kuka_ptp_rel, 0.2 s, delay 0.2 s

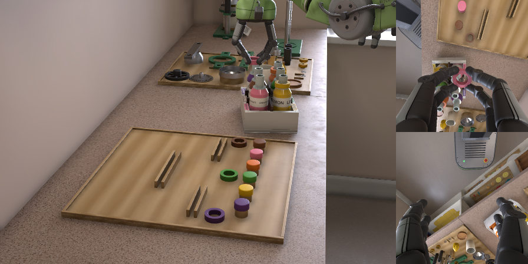R joints -9 -53 87 83 106 164 24, 356 -156 219, 0 0 -100, 0 100 0, 126, tips 18 -74 147, 18 74 147, -18 74 147, -18 -74 147. L joints -2 -14 71 57 115 154 -16, 493 181 199, 0 1 -100, 68 73 0, 11, tips 19 14 146, 18 -13 146, -18 -14 146, -18 15 146. Torso joints 793. Base. Camera -437 1155 591, 70 -60 -40, -65 -76 0

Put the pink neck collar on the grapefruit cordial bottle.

R: PTP_REL {A1 -0.02, A2 -0.05, A3 -0.02, A4 0.08, A5 0.00, A6 0.00, A7 0.02}
L: PTP_REL {A1 -0.85, A2 1.63, A3 -4.83, A4 2.15, A5 2.21, A6 -2.83, A7 3.61}
L: GRIP(0.1)
